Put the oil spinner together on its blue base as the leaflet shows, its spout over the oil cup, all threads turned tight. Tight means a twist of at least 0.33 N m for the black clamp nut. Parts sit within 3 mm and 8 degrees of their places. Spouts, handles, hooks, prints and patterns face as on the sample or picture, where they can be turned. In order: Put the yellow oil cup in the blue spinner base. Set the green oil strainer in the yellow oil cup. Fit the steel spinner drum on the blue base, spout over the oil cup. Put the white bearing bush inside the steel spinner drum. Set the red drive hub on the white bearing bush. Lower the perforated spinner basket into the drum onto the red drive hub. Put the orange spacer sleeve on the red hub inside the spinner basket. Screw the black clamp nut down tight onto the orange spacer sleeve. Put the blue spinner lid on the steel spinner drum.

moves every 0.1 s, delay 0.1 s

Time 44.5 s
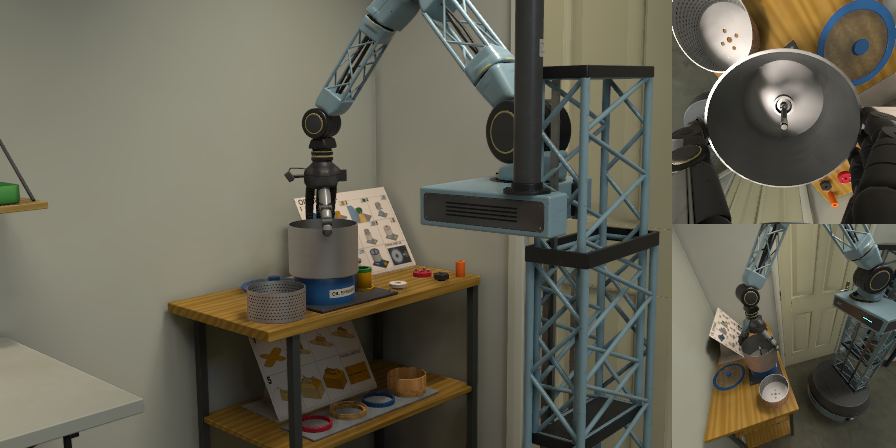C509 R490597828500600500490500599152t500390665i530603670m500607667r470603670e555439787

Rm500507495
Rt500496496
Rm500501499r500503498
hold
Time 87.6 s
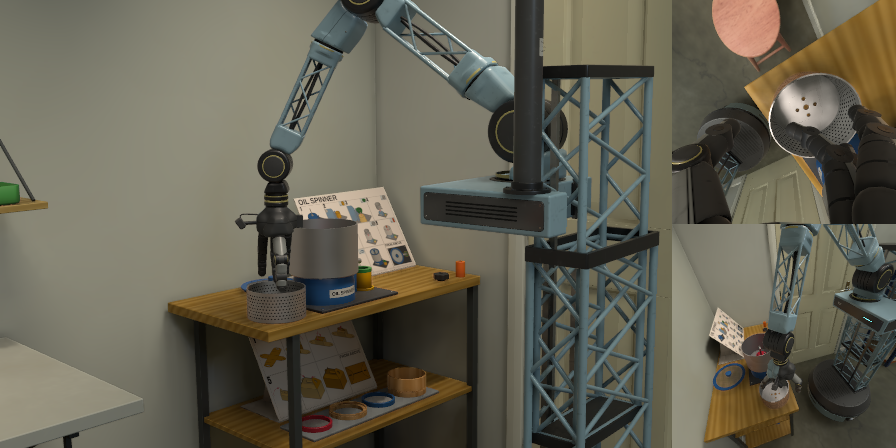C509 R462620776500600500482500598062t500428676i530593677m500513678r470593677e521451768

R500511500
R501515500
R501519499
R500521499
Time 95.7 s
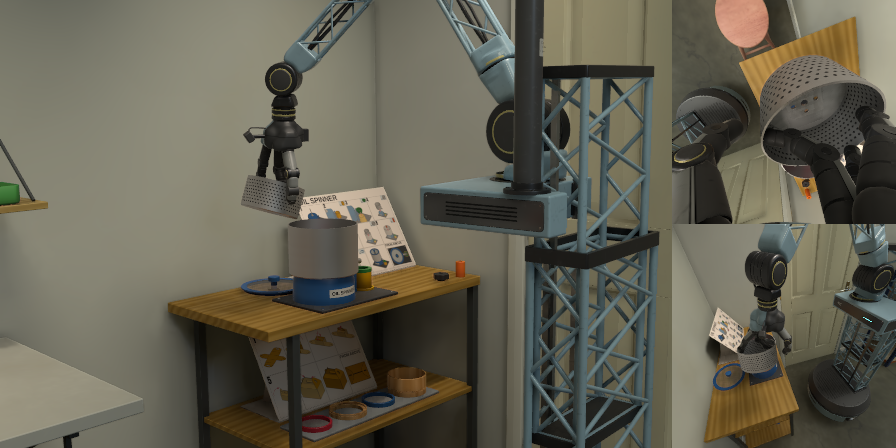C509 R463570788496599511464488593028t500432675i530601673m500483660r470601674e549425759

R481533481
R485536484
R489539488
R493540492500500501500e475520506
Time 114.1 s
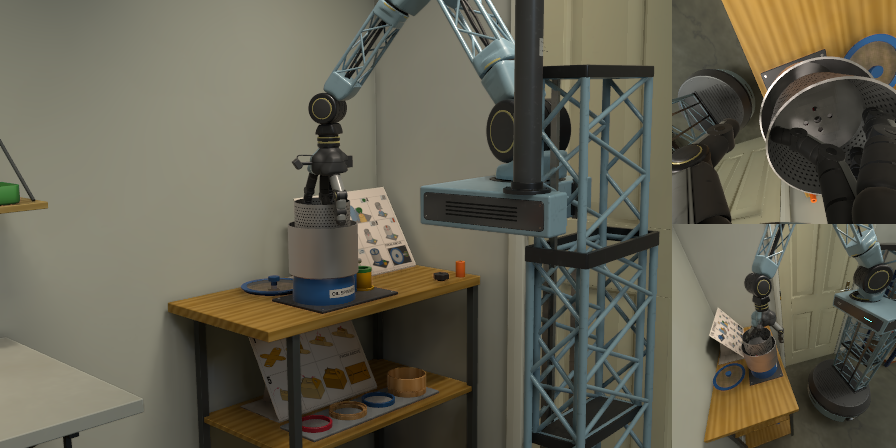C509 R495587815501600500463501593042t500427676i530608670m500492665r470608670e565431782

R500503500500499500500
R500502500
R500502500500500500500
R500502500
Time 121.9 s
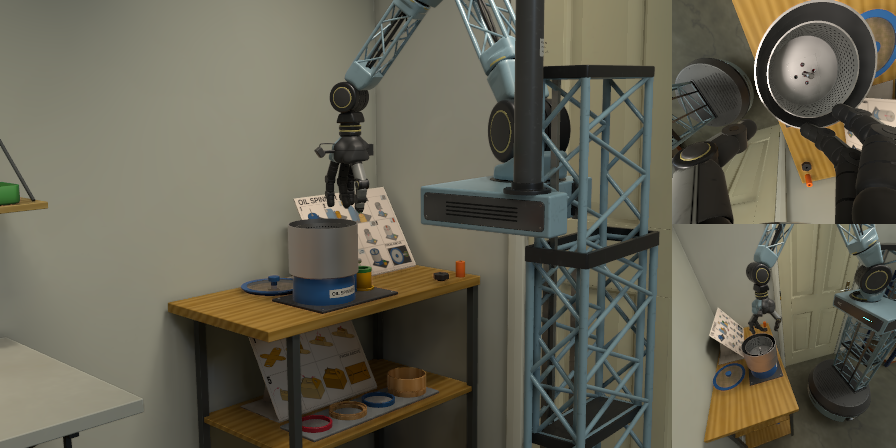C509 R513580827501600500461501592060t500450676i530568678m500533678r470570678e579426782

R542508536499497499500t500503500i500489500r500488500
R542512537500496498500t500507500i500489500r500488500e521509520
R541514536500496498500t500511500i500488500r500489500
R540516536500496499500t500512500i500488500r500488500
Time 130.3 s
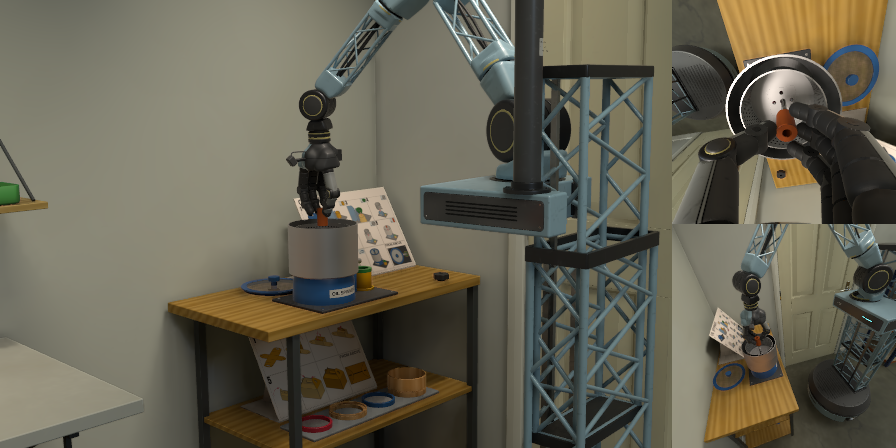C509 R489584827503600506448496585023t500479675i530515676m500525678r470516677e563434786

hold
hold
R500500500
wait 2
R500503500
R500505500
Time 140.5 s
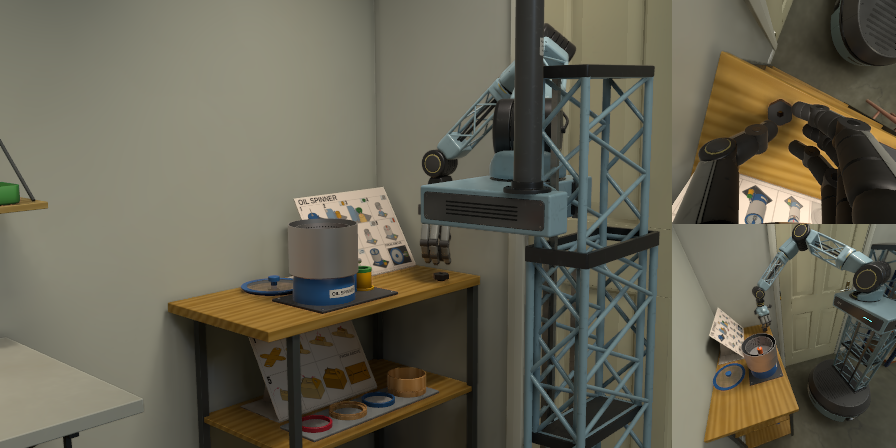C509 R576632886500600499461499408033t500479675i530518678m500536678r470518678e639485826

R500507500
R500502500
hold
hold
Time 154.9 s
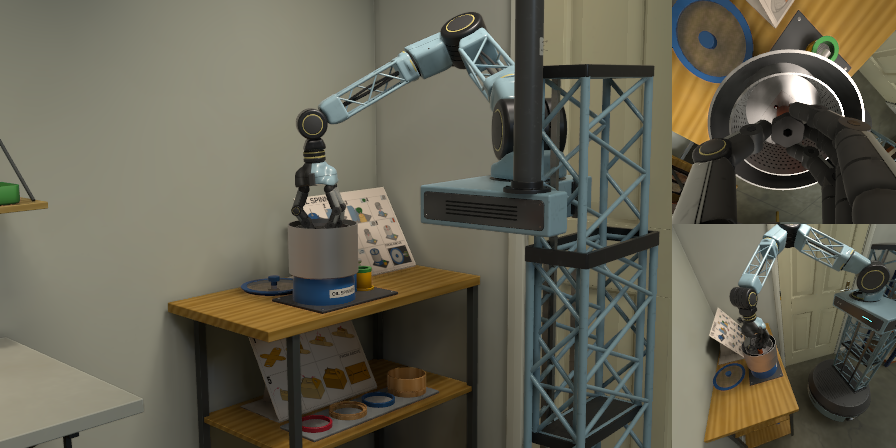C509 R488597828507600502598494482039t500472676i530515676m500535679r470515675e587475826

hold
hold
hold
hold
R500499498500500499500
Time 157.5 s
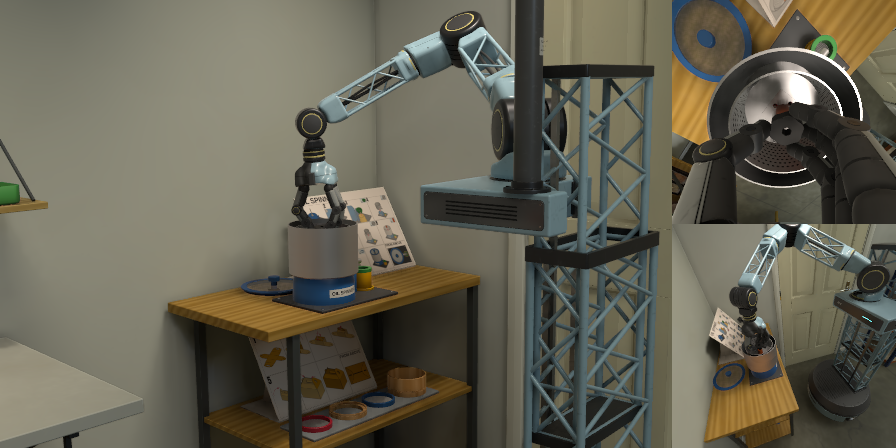C509 R488596828508600502598493482038t500471677i530515676m500533679r470515676e587474826

hold
R501502498
hold
R502501499
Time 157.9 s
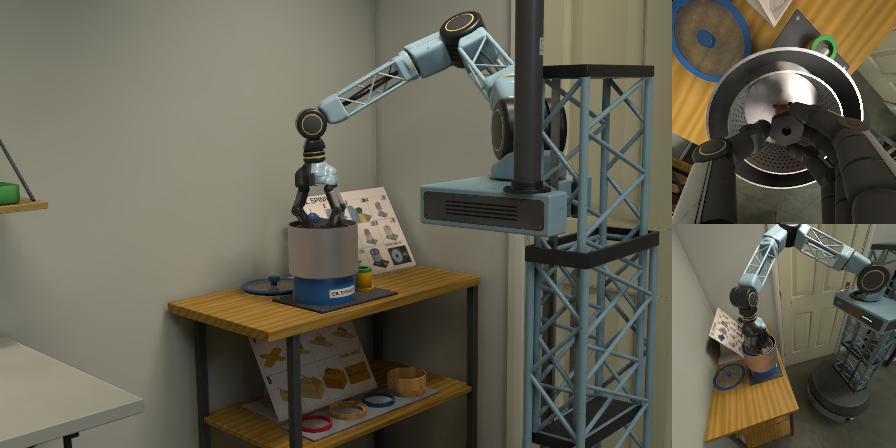C509 R488597828507600502598493482038t500471677i530515676m500533678r470515676e587474826

hold
R502501500
R501501500
Ri500498498
R500502500
hold
R499501499
hold
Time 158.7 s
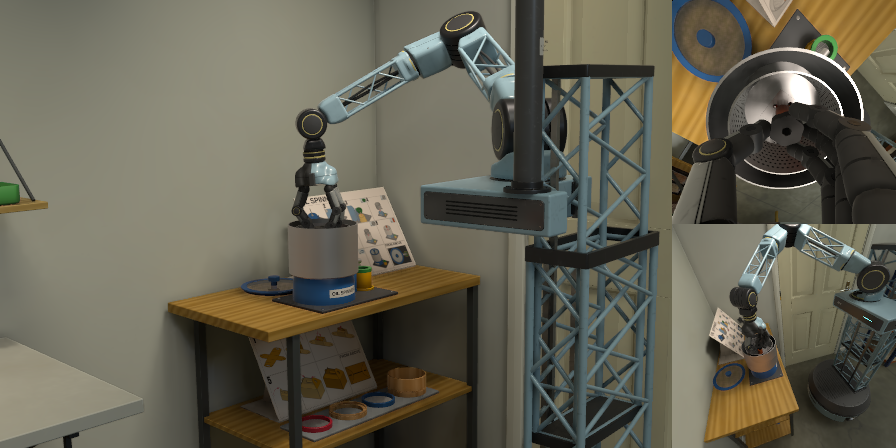C509 R488597828507600502598493482038t500471677i530515675m500533678r470515676e587474826

R500501499
R501501499
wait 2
R501500499
R501499499
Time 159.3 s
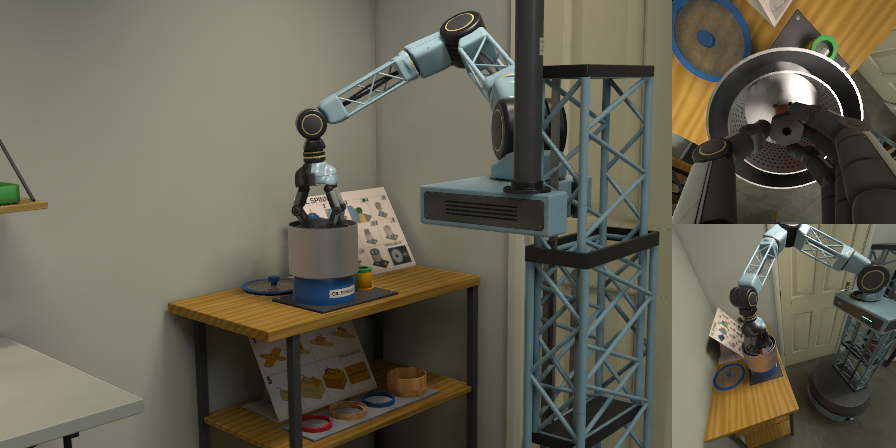C509 R488597828507600502598493482038t500471677i530515675m500533678r470515676e587474826

hold
hold
hold
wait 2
R501500499500500501500
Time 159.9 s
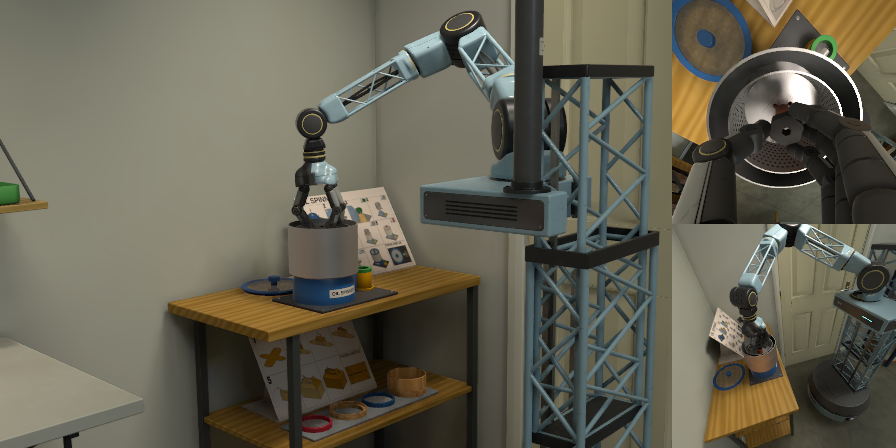C509 R488596828507600502598493482038t500471677i530514675m500533679r470515676e587474826

R502500498501500503500
R502500498501500504500
R501501498
R501503499
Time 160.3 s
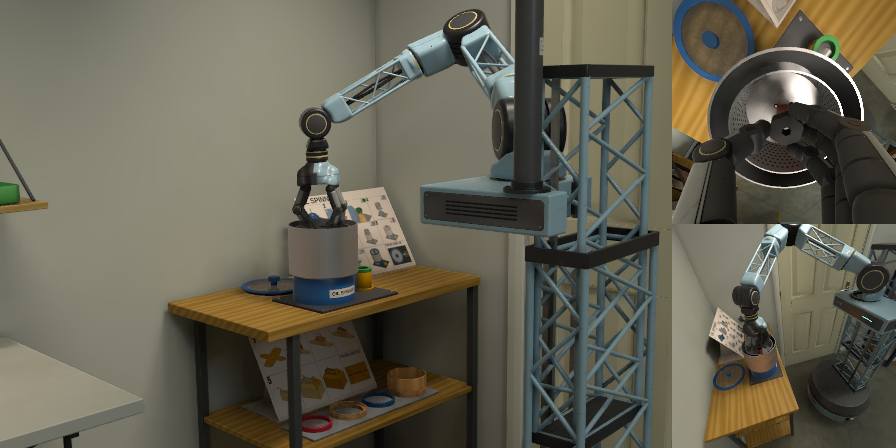C509 R488596828503600503598497482038t500471677i530514674m500533678r470515676e589473826

R501504499
R500499499
hold
hold
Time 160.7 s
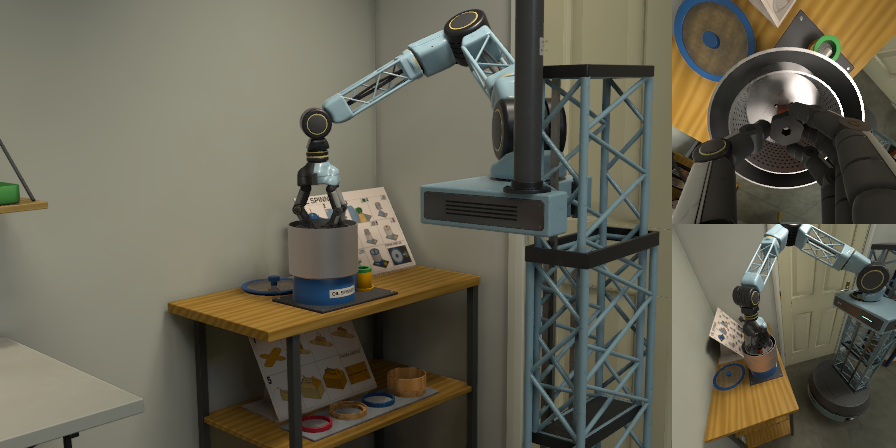C509 R488596828503600503598497482038t500471677i530514674m500533678r470515676e589473826

Rt500515495i500499500
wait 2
R501499498
R501498498
hold
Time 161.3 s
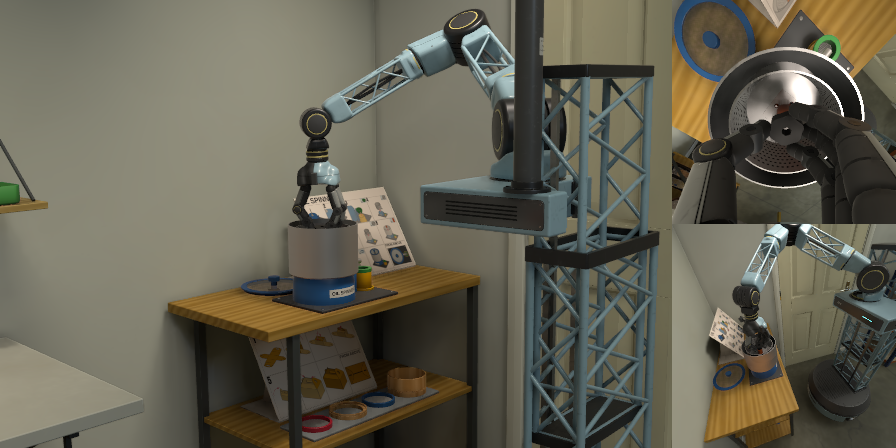C509 R488596828503600503598497482038t500471677i530514675m500533678r470515676e589473826

R501498499
hold
hold
hold
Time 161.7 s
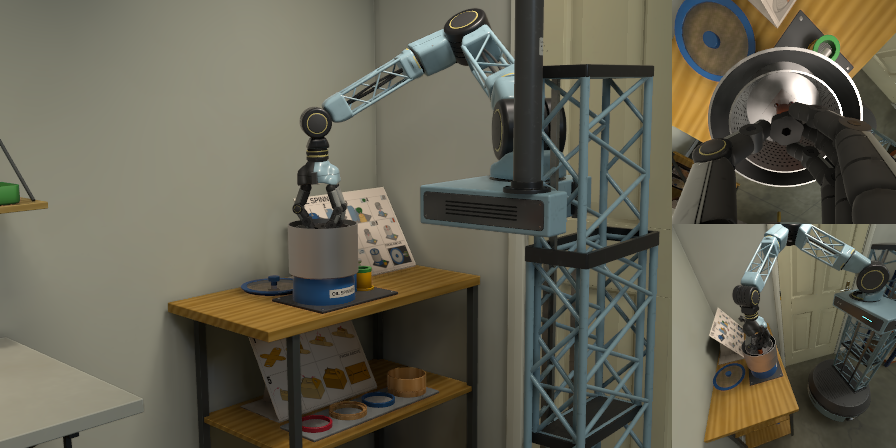C509 R488596828503600503598497482038t500471677i530514675m500533678r470515676e590473826

R501499499500500501500
R502499499499500502500
R502500499499500502500
R501503499
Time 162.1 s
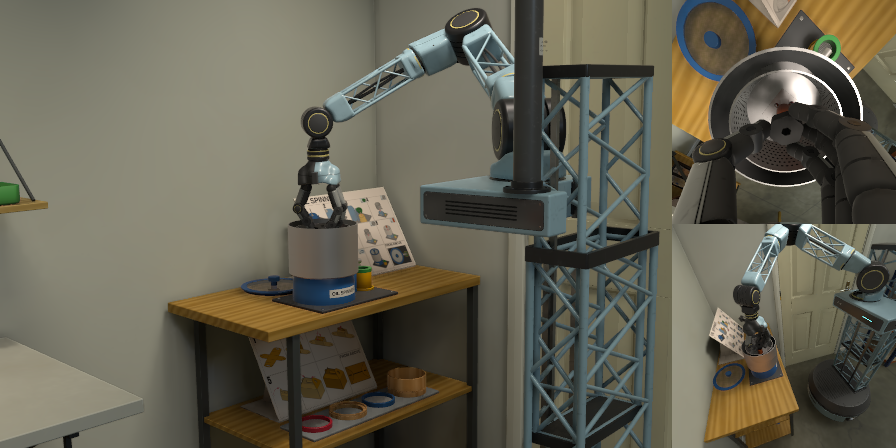C509 R489596828502600502598499482038t500471677i530514675m500533678r470515676e591473826

R501504499
R501498499
R501497499
hold
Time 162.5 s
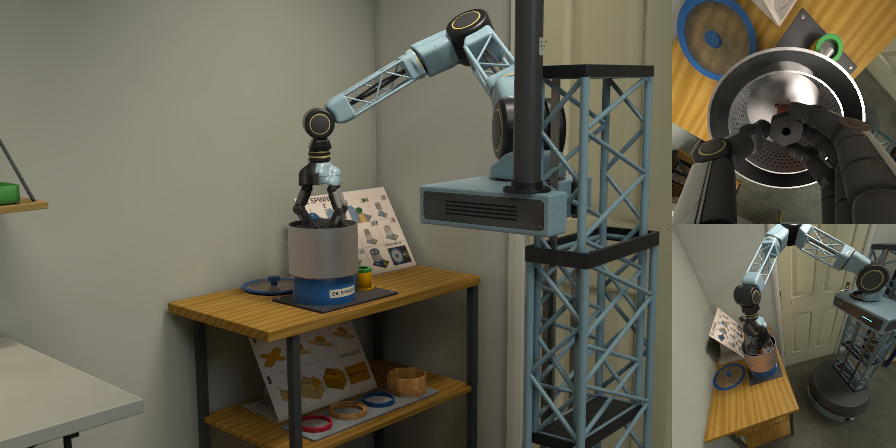C509 R489596828501600502598499482038t500471676i530514675m500533678r470515676e591473826

hold
hold
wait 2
R501500499
R501501499
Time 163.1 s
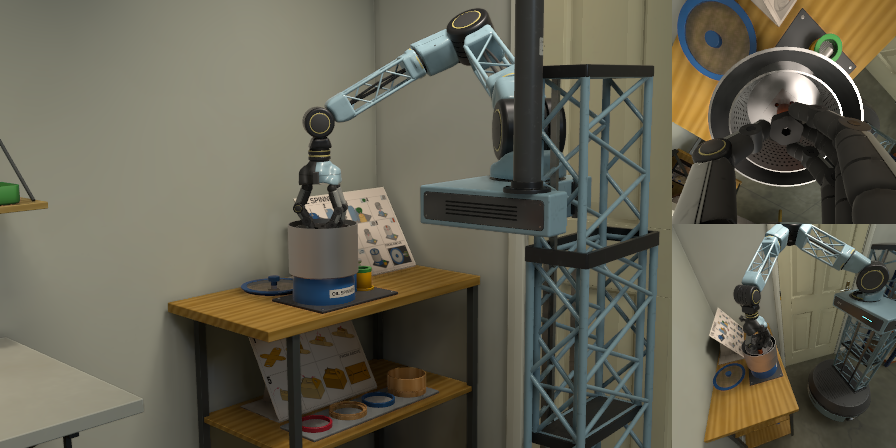C509 R489596828501600502598499482038t500471676i530514675m500533678r470515676e591473826

R500501499
hold
R501500498
R502500498
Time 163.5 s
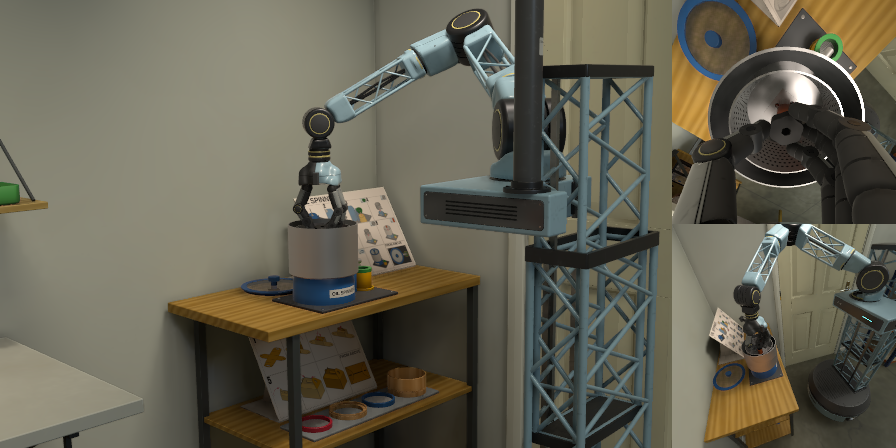C509 R489596828501600502598499482038t500471676i530514675m500532678r470515676e591473826

hold
R503500498m500481495
R503501499
R502501500
hold
R501500500
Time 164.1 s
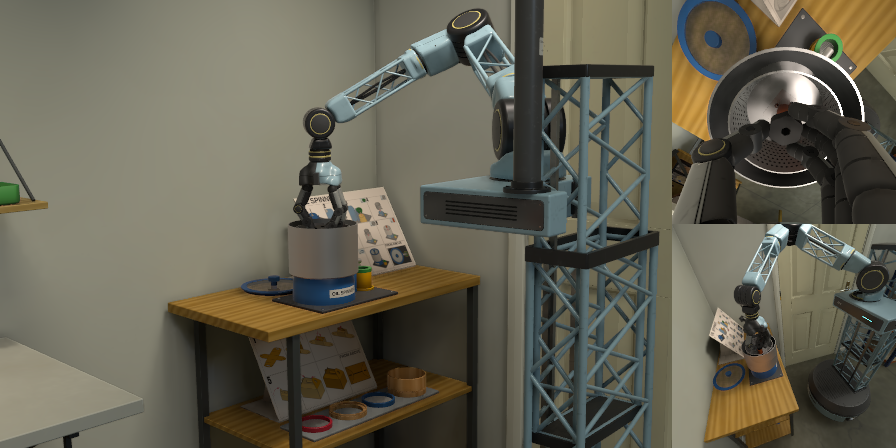C509 R489596828501600502598500482038t500470676i530514675m500532678r470515676e591473826

R500501500500500500500
R500501499
hold
R500501498
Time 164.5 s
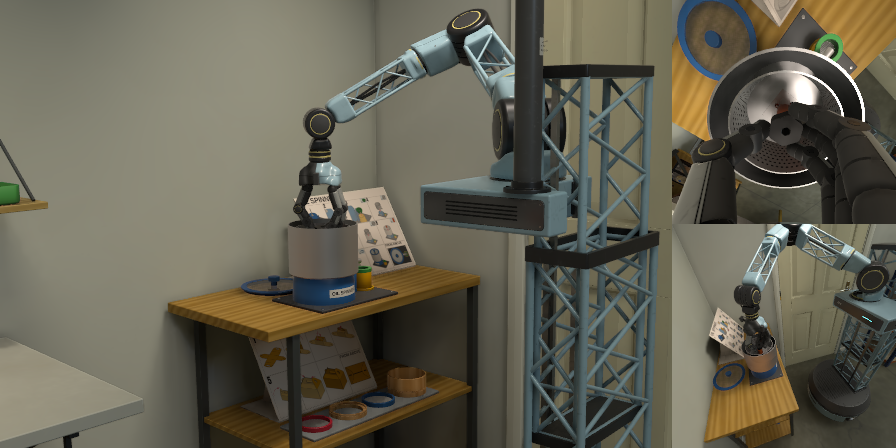C509 R489596828501600502598500482038t500471676i530514675m500532678r470515676e591473826

R501501498
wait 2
R501499498
R501498498
hold
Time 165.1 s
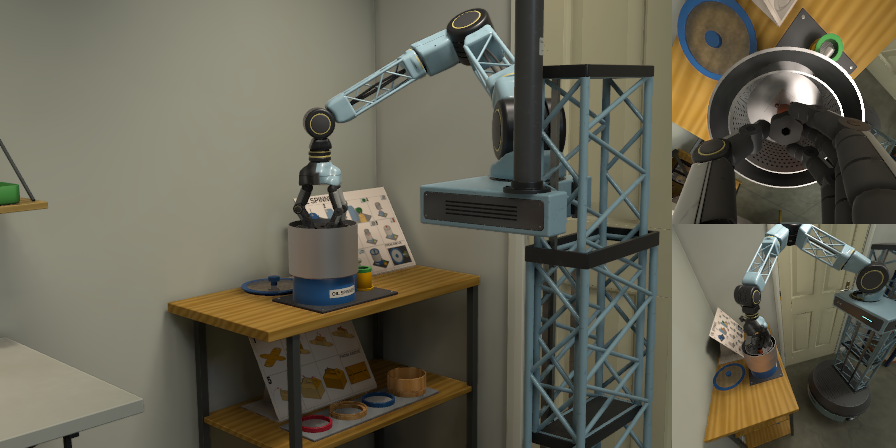C509 R489596828501600502598500482038t500471676i530514675m500532678r470515676e591473826

hold
hold
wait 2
R501499499498500499500
R500499499496500496500
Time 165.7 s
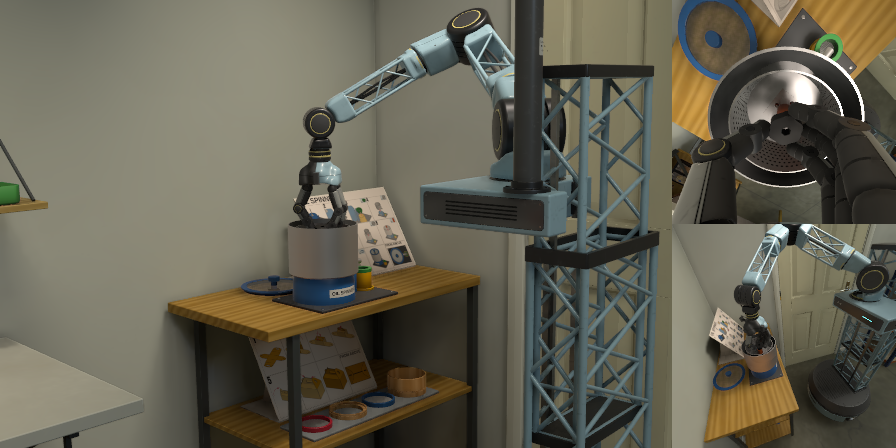C509 R489596828501600502598499482038t500471676i530514675m500532679r470515676e591473826

R500500499496500496500
R500501498497500497500
R500502498
R500503498
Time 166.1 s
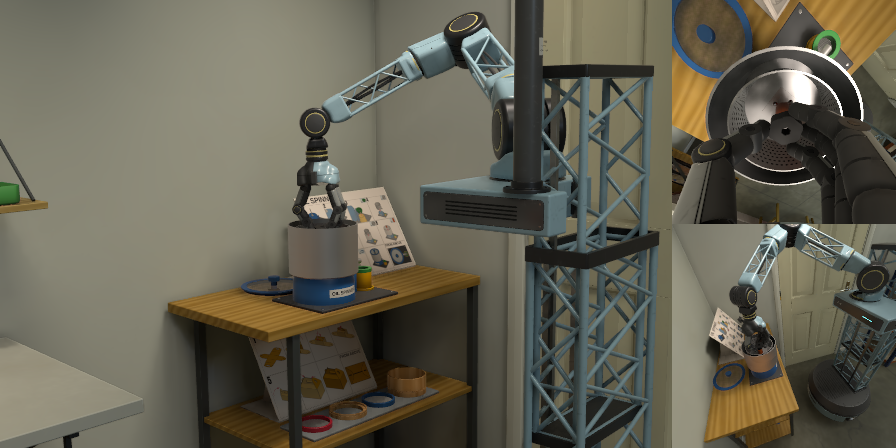C509 R488596828505600498598495483038t500471676i530514675m500532679r470515676e589475827

R501499499500500500500
hold
hold
hold
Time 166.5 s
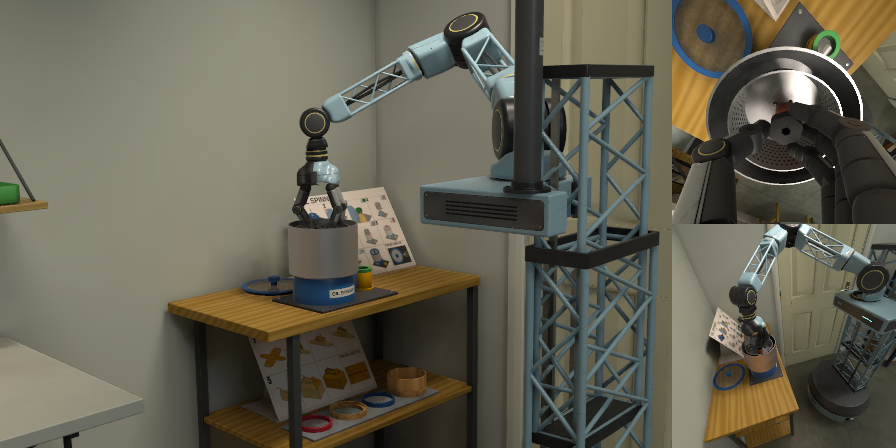C509 R488596828505600498598495483038t500471676i530515675m500532679r470515676e590475827

hold
hold
R501498498
R501497498
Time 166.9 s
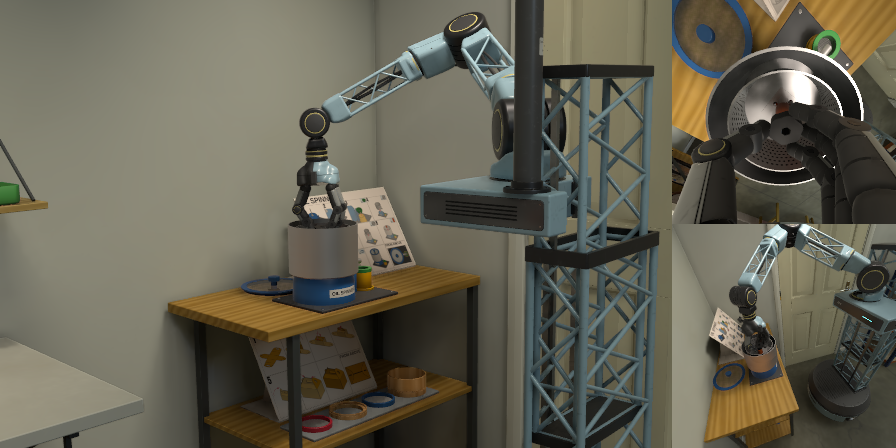C509 R488596828505600498598495483038t500471676i530515675m500532679r470515676e590475827

hold
hold
hold
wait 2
R500500500500501499500
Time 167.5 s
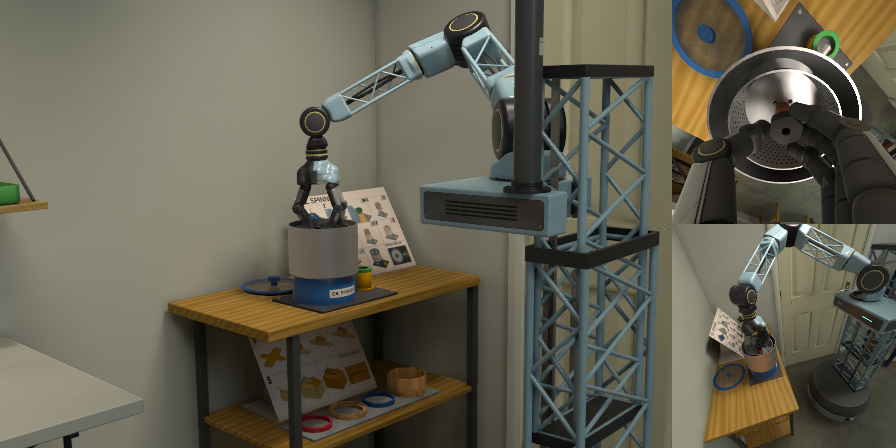C509 R488596827505600498598495483038t500471676i530515675m500532679r470515676e590474826

R499500501501501499500
R499500501
R499500502501500499500
R500501502
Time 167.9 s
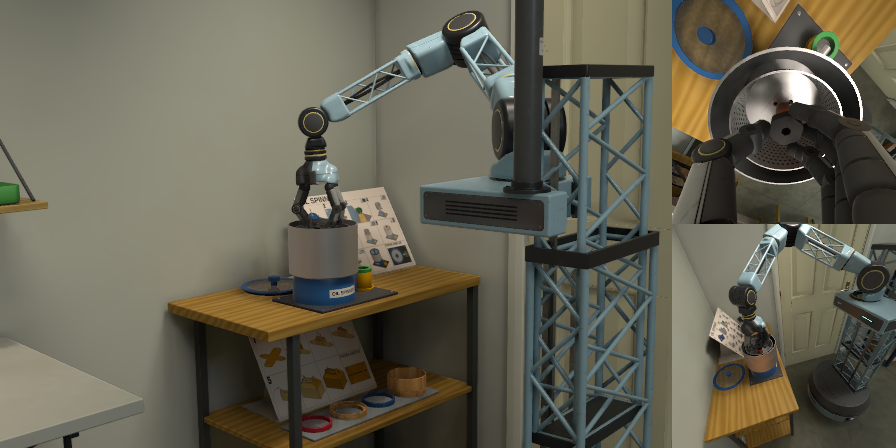C509 R488596828506600499598494482038t500471676i530515675m500533679r470515676e588474826

hold
R500500501
hold
hold
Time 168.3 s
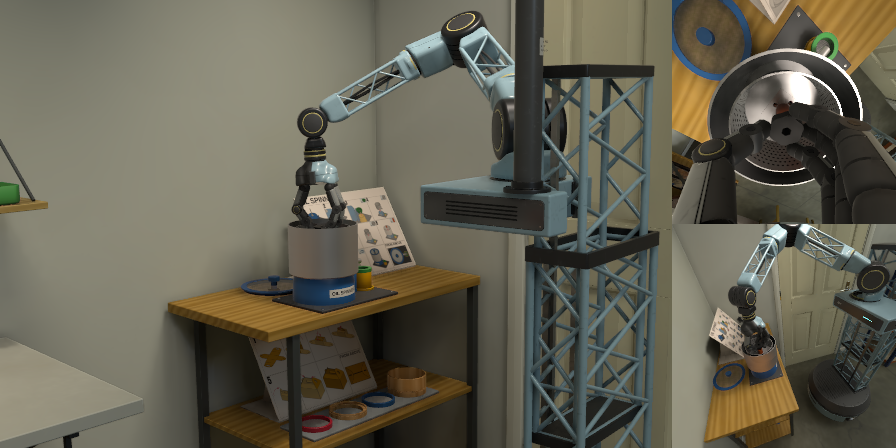C509 R488596828507600499598493482038t500471676i530515675m500533679r470515676e588474826

hold
R500500501
R500501501
hold
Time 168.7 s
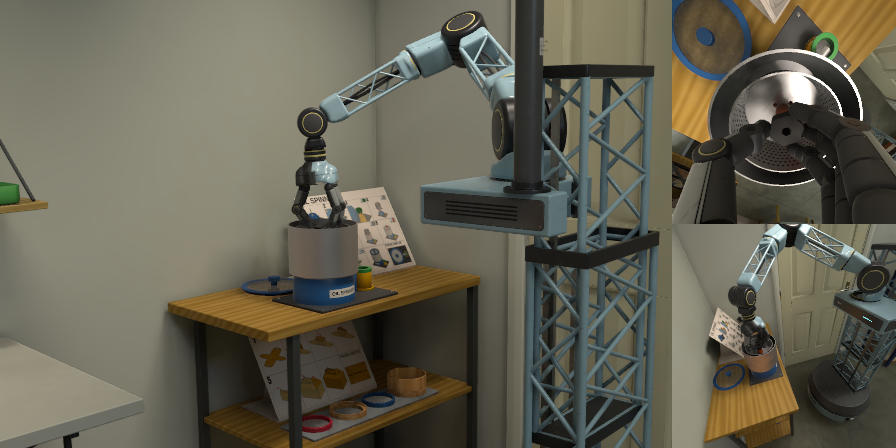C509 R488596828507600499598493482038t500472676i530515675m500533679r470515676e588474826

R500501501
R500502501
hold
R500502501
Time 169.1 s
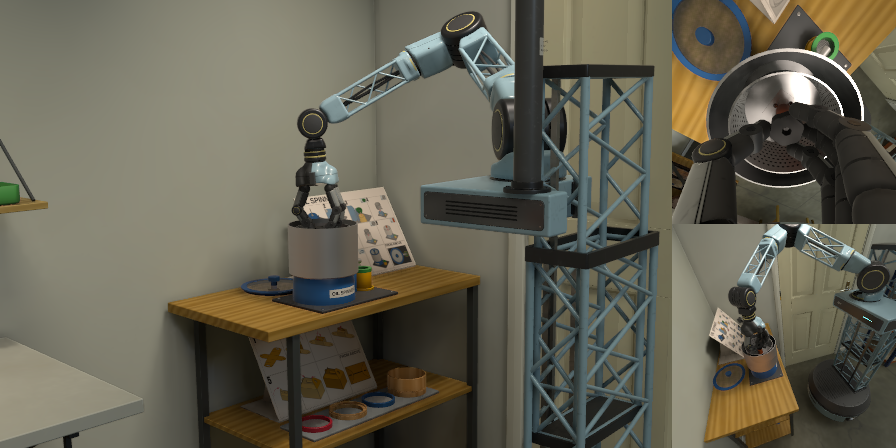C509 R488597828507600499598493482038t500472676i530515675m500533679r470515676e588475826

R500500500
hold
hold
hold
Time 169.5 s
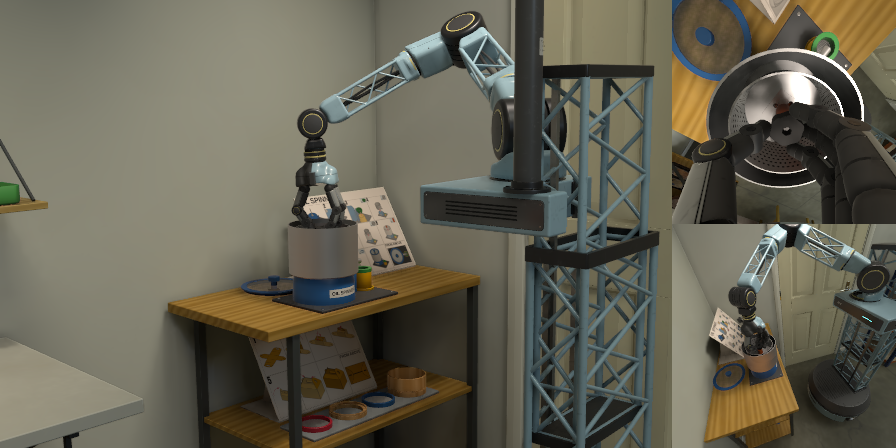C509 R488597828506600499598493482038t500472676i530515675m500533679r470515676e588475826

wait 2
R500500501500512500500
R500500502500525500500
R500500502500537500500
R500500503500544500500e495489494
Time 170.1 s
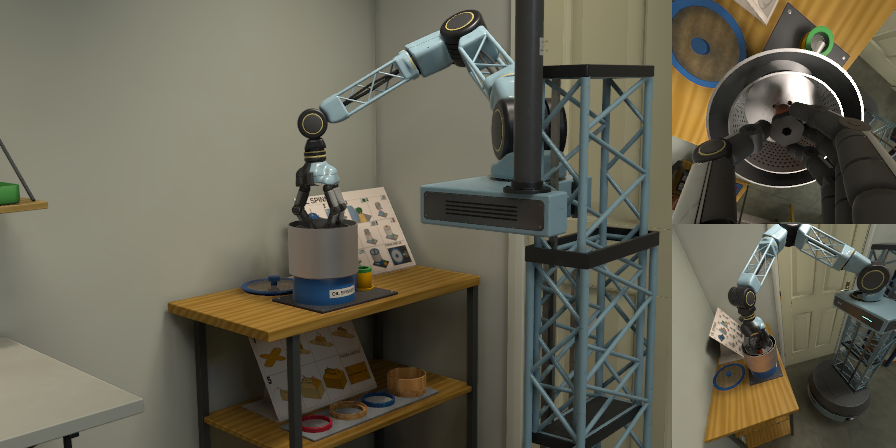C509 R488597828506600497592493460038t500472676i530515675m500533679r470515676e586472825

R500500503500548500500
R501500503500550500500t500514496i500497499e497487492
R501500503500551500500
R502500502500550500500
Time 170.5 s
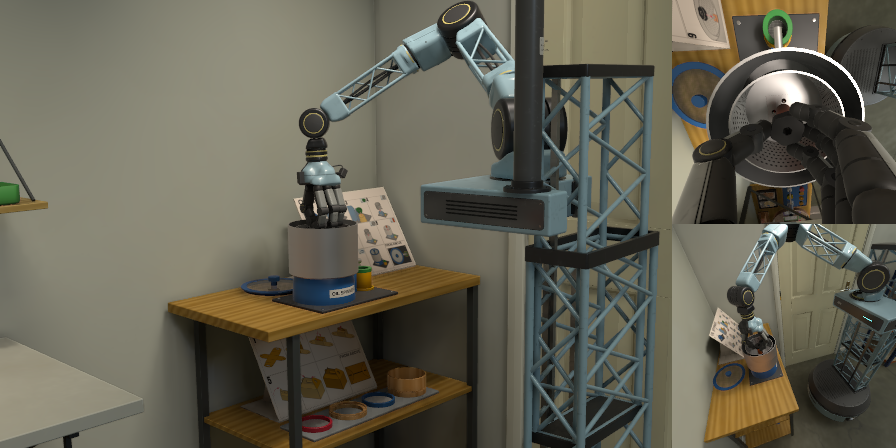C509 R488597829504600494546493411038t500472676i530515675m500534679r470515676e585466822

R502500502500549500500e495482488
R502500502500549500500
R502500501500549500500
R502500501500549500500e492480484
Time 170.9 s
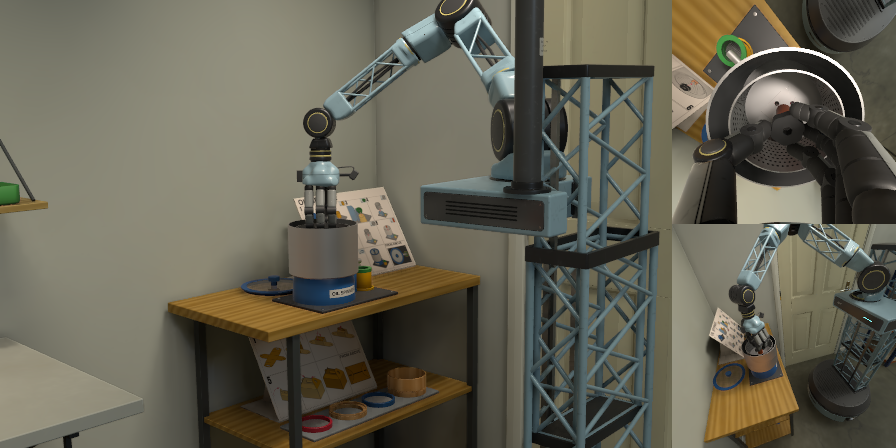C509 R489597829499600493478493403038t500473676i530515675m500534679r470515676e582458816

R502500501500549500500
R502500501500548501500
R501499500500548501500
R501499500500549500500
